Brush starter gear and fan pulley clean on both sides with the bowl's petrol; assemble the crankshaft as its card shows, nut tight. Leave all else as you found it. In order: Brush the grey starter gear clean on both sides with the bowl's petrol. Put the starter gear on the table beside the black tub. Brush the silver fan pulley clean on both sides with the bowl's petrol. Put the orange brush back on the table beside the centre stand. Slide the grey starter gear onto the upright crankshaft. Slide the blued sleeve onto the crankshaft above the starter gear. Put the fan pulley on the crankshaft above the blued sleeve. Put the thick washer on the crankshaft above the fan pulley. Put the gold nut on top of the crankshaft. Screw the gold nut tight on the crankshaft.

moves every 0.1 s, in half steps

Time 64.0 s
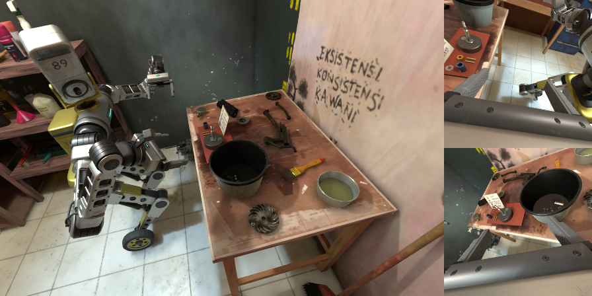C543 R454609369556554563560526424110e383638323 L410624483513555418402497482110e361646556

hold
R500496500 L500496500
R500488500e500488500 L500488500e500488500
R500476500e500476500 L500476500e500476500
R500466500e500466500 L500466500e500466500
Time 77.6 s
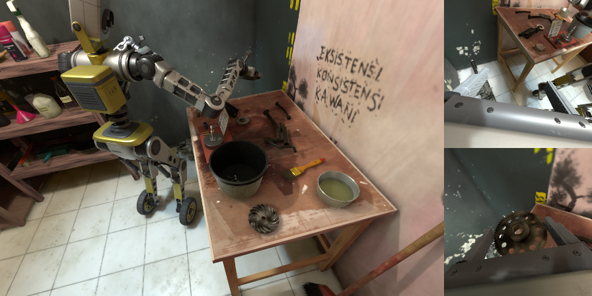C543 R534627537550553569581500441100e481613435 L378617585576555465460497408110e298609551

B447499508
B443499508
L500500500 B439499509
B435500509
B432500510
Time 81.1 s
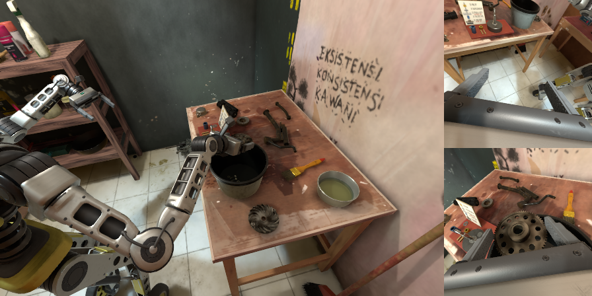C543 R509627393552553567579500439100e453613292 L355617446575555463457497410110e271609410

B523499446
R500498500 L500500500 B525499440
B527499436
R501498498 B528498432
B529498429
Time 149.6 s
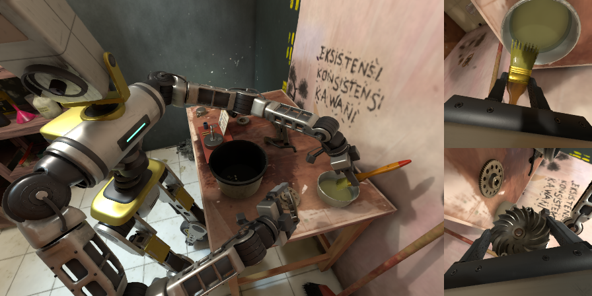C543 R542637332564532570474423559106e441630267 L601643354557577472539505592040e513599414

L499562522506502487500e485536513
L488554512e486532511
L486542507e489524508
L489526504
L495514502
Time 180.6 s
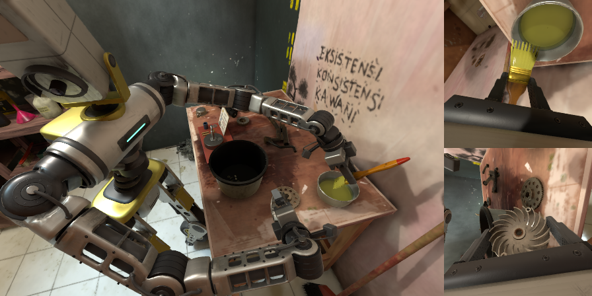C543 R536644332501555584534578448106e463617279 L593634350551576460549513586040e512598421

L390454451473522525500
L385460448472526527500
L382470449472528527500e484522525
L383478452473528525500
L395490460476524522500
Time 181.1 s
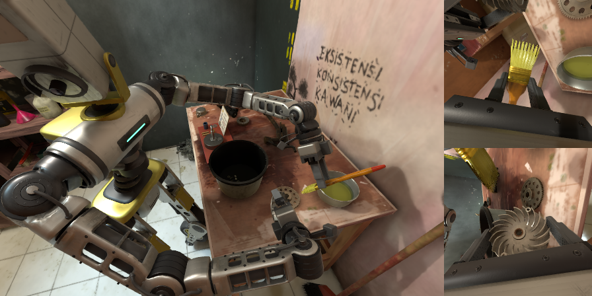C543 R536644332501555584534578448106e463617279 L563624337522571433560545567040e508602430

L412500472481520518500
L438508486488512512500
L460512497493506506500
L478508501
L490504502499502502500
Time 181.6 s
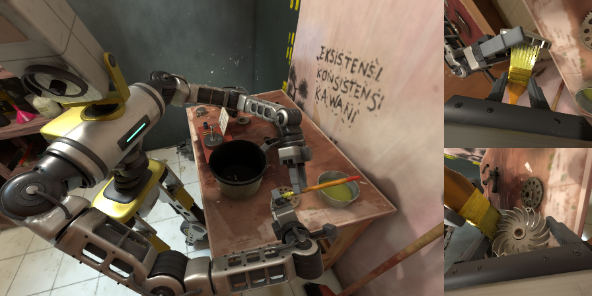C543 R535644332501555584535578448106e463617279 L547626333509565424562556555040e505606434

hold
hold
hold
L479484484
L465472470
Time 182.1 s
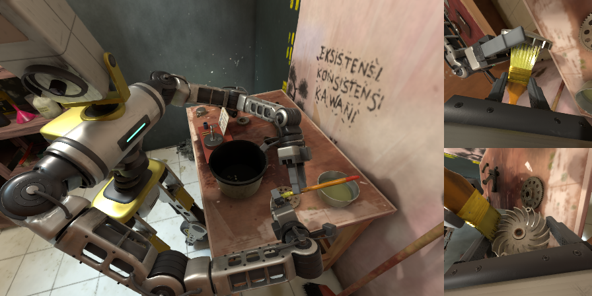C543 R535644333501555584535578448106e463617279 L546624332508564424561557555040e505606434

L486494491
L517522521
L540542541
L541540539
L507512510
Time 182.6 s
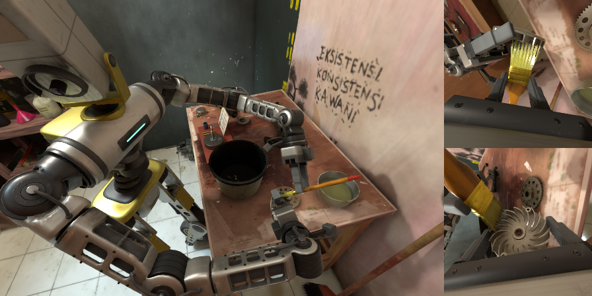C543 R535645333500555583534578448106e463617279 L551629336508564424561557554040e504607435

L471478478
L452462460
L456464462
L486494491
L517522521
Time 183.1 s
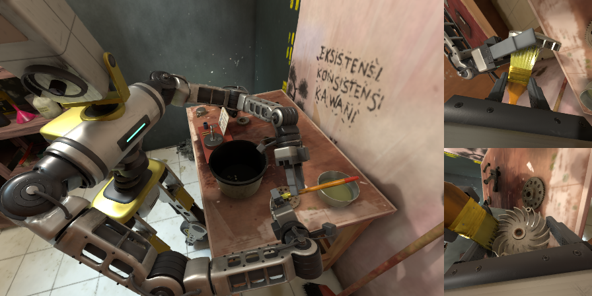C543 R535644332501554584536578449106e463617278 L545623330510565424562555555040e506605433

L539542540
L541540539
L508512511
L471478478
L451460459
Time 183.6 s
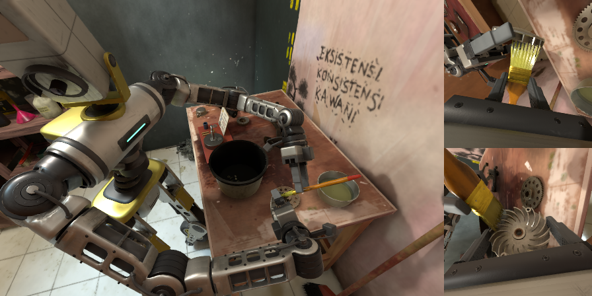C543 R535644333500555583535578448106e463617279 L549627334508565424562557555040e505606435

L456464462
L486494491
L517522521
L539542540
L540540541
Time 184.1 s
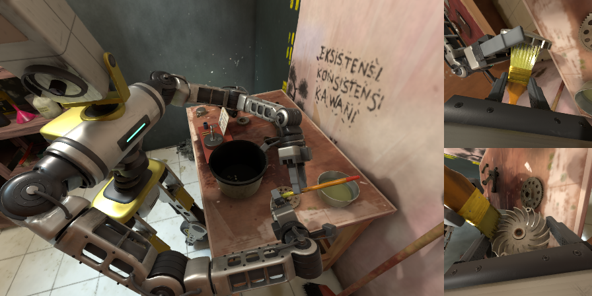C543 R535644333501555583535578448106e463617279 L549627334508564424561557554040e505606434

L507512510
L471478478
L451460457
L456464462
L486494491
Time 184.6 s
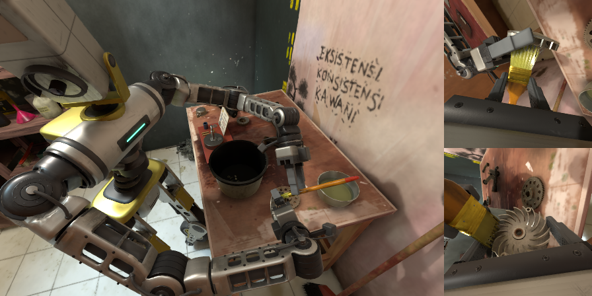C543 R535644333501555584536578449106e463617278 L545623330509565425562556556040e506605433

L517522521
L539542540
L540540541
L508512511
L473478478
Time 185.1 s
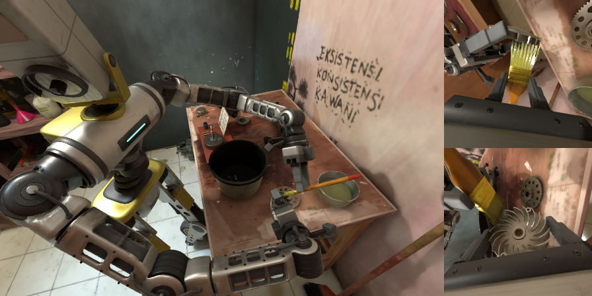C543 R535644333500555583535578448106e463617279 L551629336508564424561557555040e504606435

L451460459
L456464462
L486494491
L517522521
L538542542
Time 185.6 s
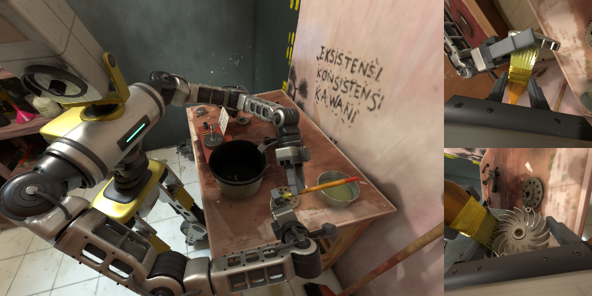C543 R535644332501555583535578448106e463617279 L546625332508564424561557555040e505605434

L539540540
L508512511
L476482480
L471478478
hold
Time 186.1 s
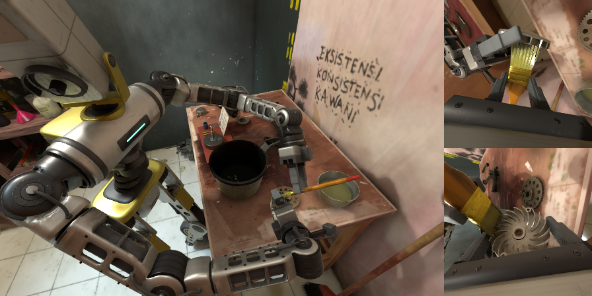C543 R535644332501555584535578448106e463617279 L548626333508565424562556555040e505605434

hold
L496502498
L496500498
L502496496
L510492498
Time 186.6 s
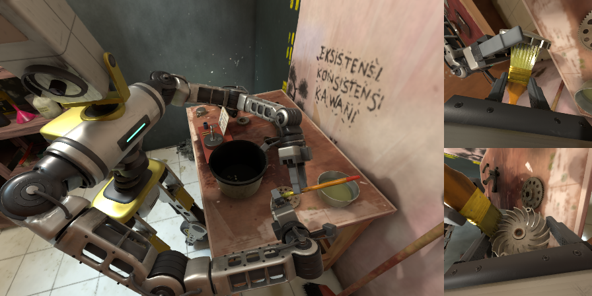C543 R536644332501555584535578448106e463617279 L548626333508565424561557555040e505605434

L524486505503496504500
L536482517506488505500
L540496543513476515500
L539514571522466524500
L537538597529456531500
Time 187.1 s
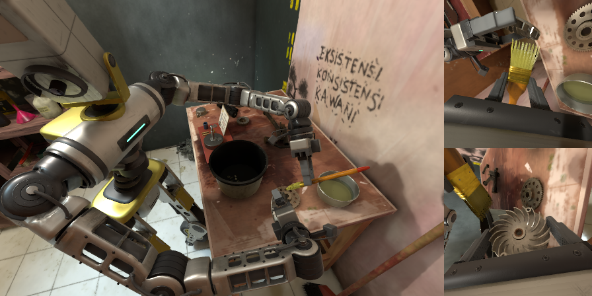C543 R536644332501555584534578448106e463617279 L556625342512573433545556569040e507601435

L531558609534450536500
L525574611535450538500
L523582608536452541500
L521588602540454543500
L517588596540456543500
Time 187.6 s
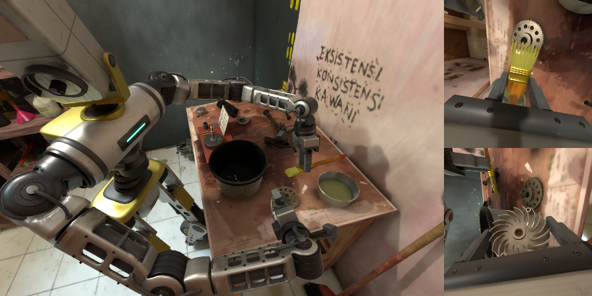C543 R536644332501555584534578448106e463617279 L563645371503594466489534593040e507598437

L513586586538462537500
L512582574535468534500
L507574552527476523500
L504562533517486515500
L501548516508494506500
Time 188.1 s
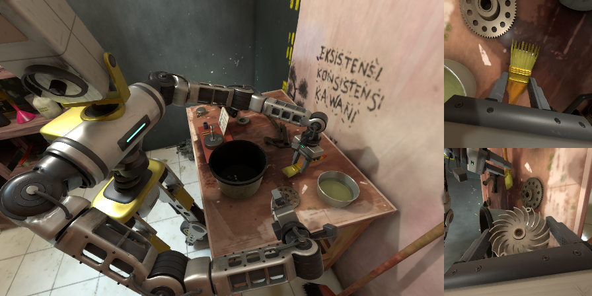C543 R536644332501555584534578448106e463617279 L566666388482598490459501591040e511600423

L502534505
L500522500
L501512498
hold
L500502500500500500522
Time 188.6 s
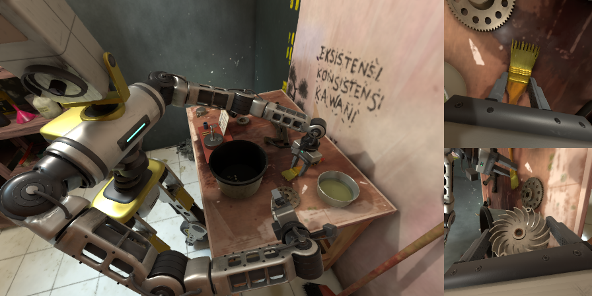C543 R536644332501555584534578448106e463617279 L566671389482598491458500591040e511602421

hold
hold
hold
hold
hold
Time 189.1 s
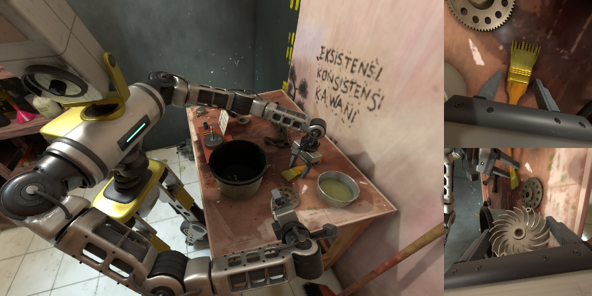C543 R536644332501555584534578448106e463617279 L566671389482598491458500591062e511602421

L499494502
L501486503
L502476501
L503466499500500500503
L502458496499498502500
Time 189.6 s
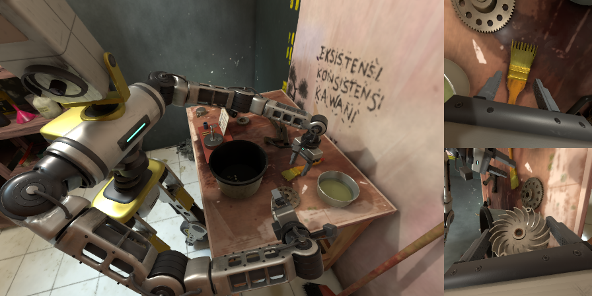C543 R536644332501555584534578448106e463617279 L566667389482598491458500591064e511600422

L499456493496494505512
L490464480489486510500
L479474464483478518518
L467492447477470527500
L460504435470462532513
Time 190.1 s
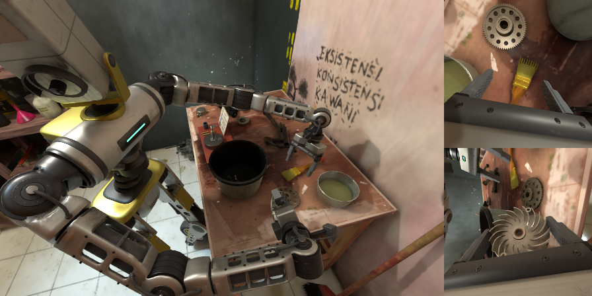C543 R536644332501555584534578448106e463617279 L562659381472593476444505582094e512599422

L457514431468458536500
L460518430468458536503
L465518437471462533500
L470516451476470528500
L480514467483480518500
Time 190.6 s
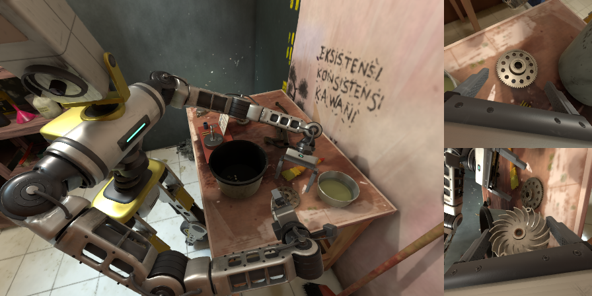C543 R536644332501555584534578448106e463617279 L552663364461571441417502556110e507609422

L488510479490488511500
L494504489496494505500
hold
hold
L499500502500500500500
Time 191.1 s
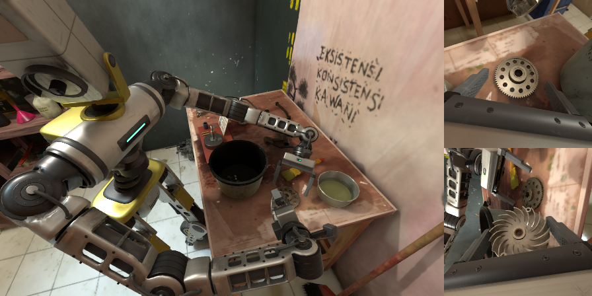C543 R536644332501555584534578448106e463617279 L551664361461566435414500551110e506611422

L500500500
L499504497
L494508493
L490514489
L488518483
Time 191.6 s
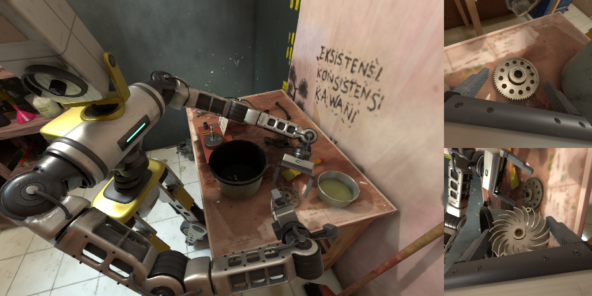C543 R536644332501555584534578448106e463617279 L549666360461566435414500551110e506612421

L489520482
L489518482
L493512488
L495508491
hold
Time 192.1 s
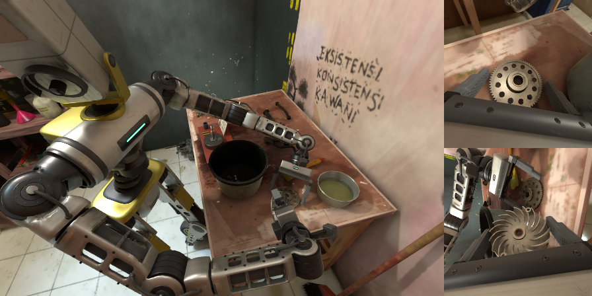C543 R536644332501555584534578448106e463617279 L547670356461566435414500551110e505614420

hold
L500500500499500502460
L500500500499500502460
L500500500500500500460
L500500500500500500490
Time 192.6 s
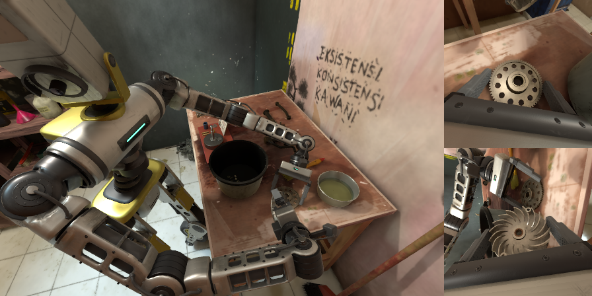C543 R536644332501555584534578448106e463617279 L547670356461565435414500551101e505614419

L499498502500500500490
L500500500500500500490
hold
hold
hold
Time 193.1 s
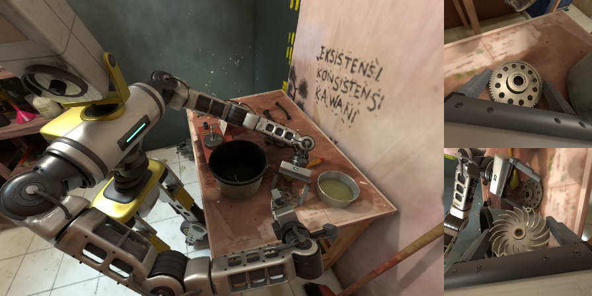C543 R536644332501555584534578448106e463617279 L547670356461565435414500551101e505614419

hold
R497490496 L500492500
R494480493 L500484500
R490462489 L499466502
R484446482 L499450502
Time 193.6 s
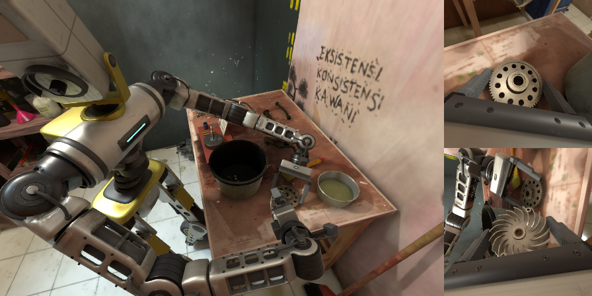C543 R535640331501555584534578448106e462617276 L547667356461566435414499551101e505614421

R477430474 L499432506498498499500
R471424467 L500420509498496499500e496488536
R467426462 L500412513499496502500e497484534
R467432462 L500410518499494502500e500478538
R471446467 L502410523498494499500e500472542
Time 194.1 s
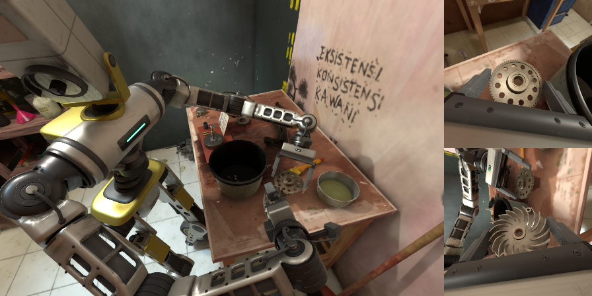C543 R527621322501555584534578448106e459614266 L547646359464565434412500548101e504609431

R477460474 L501412527498494499500
R483476483 L499422526499494502500
R493488492 L500436524499494502500
L500456518500496500500
R500498500 L499474511500498500500
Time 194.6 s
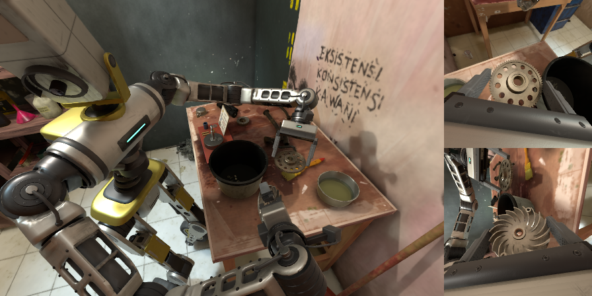C543 R523615318501555584534578448106e457613263 L547628365467565432410500543101e504603439

L500486504
hold
L500498500
hold
B500500501
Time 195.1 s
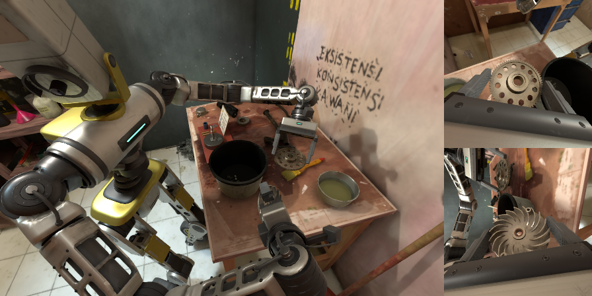C543 R524615318501555584534578448106e457613263 L547626366467565432410500543101e504602440

B499500506
B496500516
B494500527
L498498504 B492500538
B490499549
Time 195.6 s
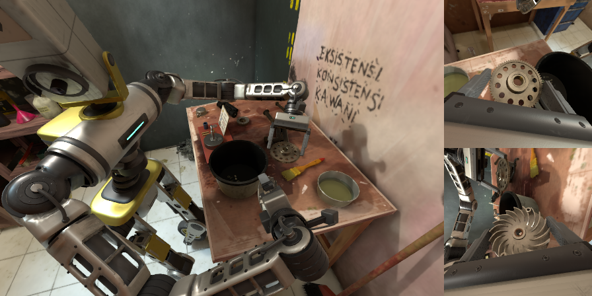C543 R524615327495555584538578451106e462613267 L544626377472565429407500536101e495602447

R499498502 L501498503 B487499558
L498496504 B486499565
R499498502 L498496504500498500500 B485499570
B484499575
B483499578
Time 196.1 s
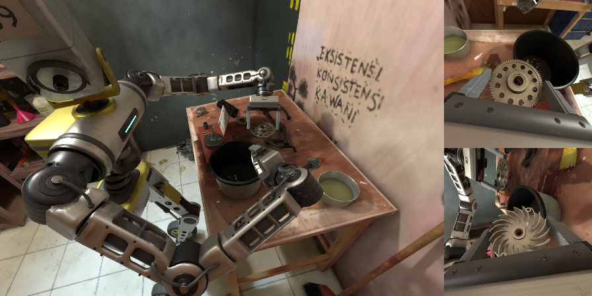C543 R521615358474555580549578462106e476613284 L528626411491565425401499511101e463602467

L498498499 B483499579
B484499578
B485499575
B485499571
B486499565
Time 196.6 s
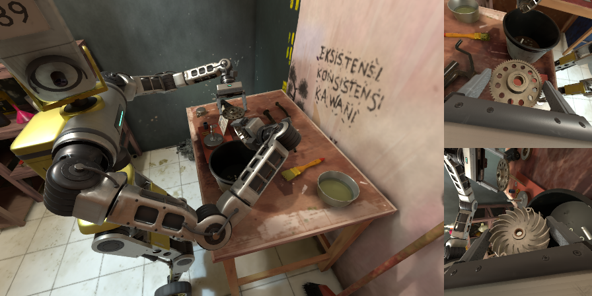C543 R508615390453555569558578478106e486613307 L500626443513565425402500482101e421602478

B487499558
B490499549
L501498498 B492500539
B494500528
R501498498 B496500518
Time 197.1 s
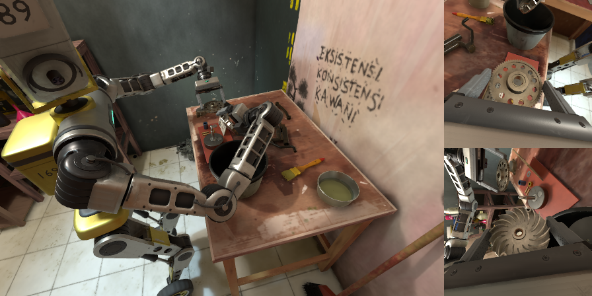C543 R496615407442555560561578488106e488613321 L479626458526565429406500465101e395602479

R502498496 L504498497500502500500
hold
hold
hold
L497500501
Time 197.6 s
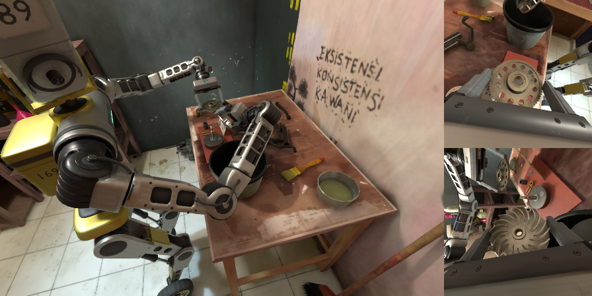C543 R495615408441555559561578489106e489613322 L478626458526565429406500465101e395602479

L491506500
L480516500
L471526500
L465532499500502500500
L470530499
